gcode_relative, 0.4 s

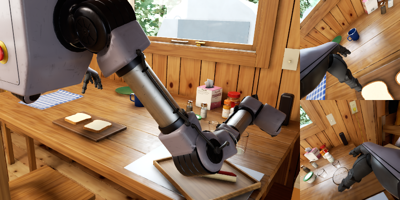R 634 -406 163, 47 69 -55, 83 -56 1, 96, tips 15 -12 123, 26 103 125, 5 106 126, -16 107 122, -40 102 103. L 594 424 159, 0 0 -100, -100 0 0, 96, tips 15 12 123, 26 -105 124, 5 -106 125, -16 -106 122, -40 -102 103. Base. Camera -371 -622 548, 78 54 -30, 58 -82 2

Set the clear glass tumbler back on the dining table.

T1 G91 G1 X-3.4 Y-4.5 Z9.5
